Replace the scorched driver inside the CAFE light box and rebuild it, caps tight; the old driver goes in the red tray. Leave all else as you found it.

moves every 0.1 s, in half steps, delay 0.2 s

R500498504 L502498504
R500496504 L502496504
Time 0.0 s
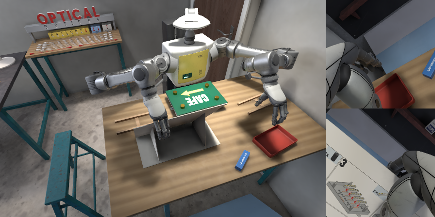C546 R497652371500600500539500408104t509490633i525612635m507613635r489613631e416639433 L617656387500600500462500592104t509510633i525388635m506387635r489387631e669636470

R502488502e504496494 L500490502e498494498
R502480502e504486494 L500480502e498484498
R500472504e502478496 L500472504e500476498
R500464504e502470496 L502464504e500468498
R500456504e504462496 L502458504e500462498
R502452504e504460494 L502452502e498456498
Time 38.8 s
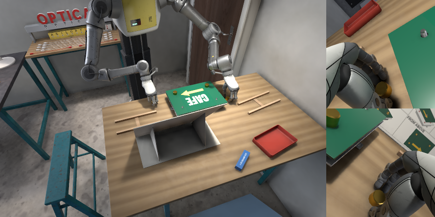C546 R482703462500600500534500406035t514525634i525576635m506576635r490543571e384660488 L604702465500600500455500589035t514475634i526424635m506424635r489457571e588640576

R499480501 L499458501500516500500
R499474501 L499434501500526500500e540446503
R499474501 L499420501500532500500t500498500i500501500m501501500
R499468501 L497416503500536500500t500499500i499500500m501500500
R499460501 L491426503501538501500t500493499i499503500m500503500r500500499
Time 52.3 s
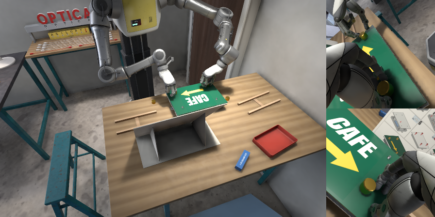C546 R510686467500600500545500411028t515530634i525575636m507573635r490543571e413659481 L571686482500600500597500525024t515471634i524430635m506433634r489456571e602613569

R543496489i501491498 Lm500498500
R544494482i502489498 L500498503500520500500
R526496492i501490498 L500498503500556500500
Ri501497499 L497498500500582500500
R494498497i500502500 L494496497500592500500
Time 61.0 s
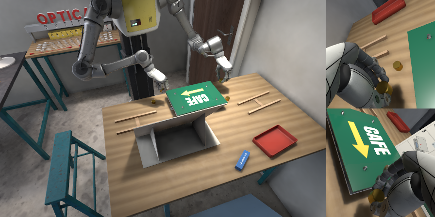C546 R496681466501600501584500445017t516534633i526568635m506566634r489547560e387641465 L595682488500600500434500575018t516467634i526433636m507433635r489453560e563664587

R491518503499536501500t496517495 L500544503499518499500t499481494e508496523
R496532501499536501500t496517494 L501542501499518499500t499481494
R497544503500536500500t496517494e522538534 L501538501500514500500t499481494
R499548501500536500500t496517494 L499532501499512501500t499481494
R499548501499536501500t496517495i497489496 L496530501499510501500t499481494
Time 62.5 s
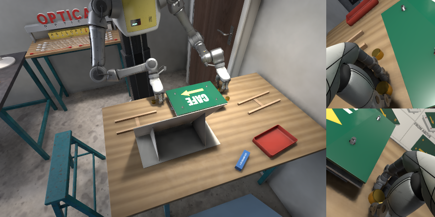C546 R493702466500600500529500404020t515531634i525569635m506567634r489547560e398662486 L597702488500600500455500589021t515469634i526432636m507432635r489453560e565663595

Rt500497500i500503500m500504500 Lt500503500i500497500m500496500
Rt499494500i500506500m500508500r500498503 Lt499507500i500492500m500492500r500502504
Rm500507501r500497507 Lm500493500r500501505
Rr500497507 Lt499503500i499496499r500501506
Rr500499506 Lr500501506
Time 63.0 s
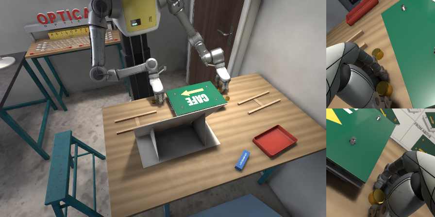C546 R493702466500600500529500404030t515527634i525574635m506573634r489545562e398662486 L597702488500600500455500589032t515474634i526426636m507426635r489454562e565663595

Rm501501501r500500504 Lr500501505
R499494501r500500503 L499494501r500502504
R499480501 L499480501
R499466501t500497501i500503501m500503500 L499466501t500503500i500497500m500497500
R499454501t499494501i500507501m500507500 L497452500t499506500i500493500m500494500
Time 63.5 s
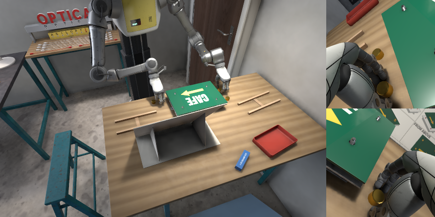C546 R493702466500600500529500404035t514525634i526576635m507576636r489543570e398662486 L597701488500600500455500589035t514475634i526424635m507424635r489456570e565663595

R499444501t499491500i500510500m500510499e512490483 L497442500t499509500i500490500m500491500
R497434500t499492500i500509500m500508500e516488479 L499434501t499508500m500492500
R497432500e519488479 L499434501
R499444501i500502500e517490483 L499444501
R499460501e516492488 L499460501
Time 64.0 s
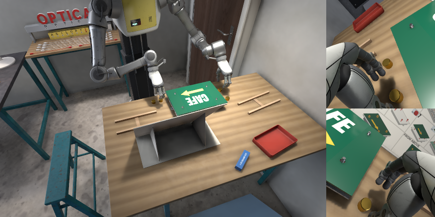C546 R493688466500600500529500404054t513516634i526586636m507586635r489543571e400660483 L597688488500600500455500589054t513484634i526414635m507414635r489457571e569660594

R499480501 L497478500
hold
hold
hold
hold
hold
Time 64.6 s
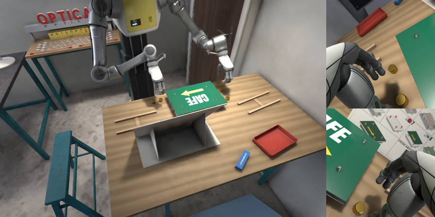C546 R493681466500600500529500404057t513514634i526587636m507587636r489543571e403659480 L597681488500600500455500589056t513485634i526414635m507413635r489457571e572658593

R497500500 L496500501
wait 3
Le517486503
Le539468515
L499496501e553454518
Le555450516
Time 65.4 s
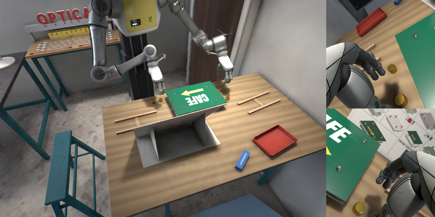C546 R493681466500600500529500404057t513514634i526587636m507587636r489543571e403659480 L596681488500600500455500589056t513485634i526414635m507413635r489457571e573657593

Le545454512
R497498500
hold
L497498500
hold
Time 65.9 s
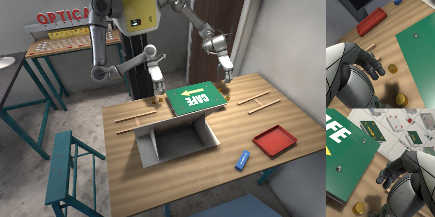C546 R493681466500600500529500404057t513514634i526587636m507587636r489543571e403658480 L597681488500600500455500589056t513485634i526414635m507413635r489457571e584647597

hold
Re503506509
Re508526537
Re515544564
Re521548577
Re524542577
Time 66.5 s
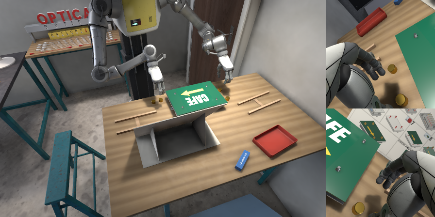C546 R493681466500600500529501404057t513514634i526587636m507587636r489543571e403661484 L597681488500600500455500589056t513485634i526414635m507413635r489457571e584647597

Re516526551
hold
hold
Li500499500
Lt499503501i499495502m499505498
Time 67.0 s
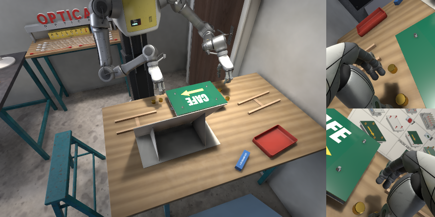C546 R493681466500600500529500404057t513514634i526587636m507587636r489543571e407669499 L597681488500600500455500589056t513485634i526414635m507413635r489457571e584647597

R497498503 Lt498510501i496487502m498519488
Lt497518500i494481500m499534469
Lt497520499i493481498m500533455
Lt498515498i495487497m502518462
Li497494498m501506477
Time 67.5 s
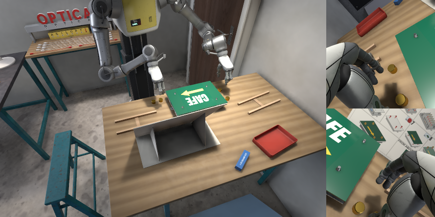C546 R493681466500600500529500404057t513514634i526587636m507587636r489543571e407669499 L597681488500600500455500589062t511495635i522400637m505434621r489457571e584647597

Lm500501491
Lm500501496
hold
hold
hold
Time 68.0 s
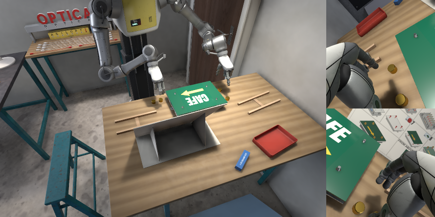C546 R493681466500600500529500404057t513514634i526587636m507587636r489543571e407669499 L597681488500600500455500589073t509510633i517388634m506453581r489457571e584647597

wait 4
Rt500499500i500502500m500499499
Rt499494501i498508502m499485493
Rt497485501i494517501m498468476
Rt497480499i494521499m499464456
Rt497482498i493516497m501476458
hold
hold
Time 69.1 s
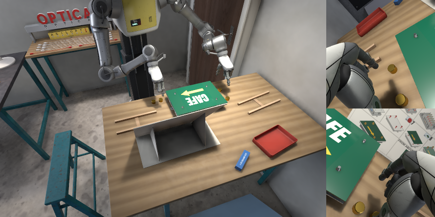C546 R493681466500600500529500404063t510500635i521604637m505555611r489543571e407669499 L597681488500600500455500589074t509510633i517388634m506453580r489457571e584647597

Rm500500494
Rm500501495
hold
hold
hold
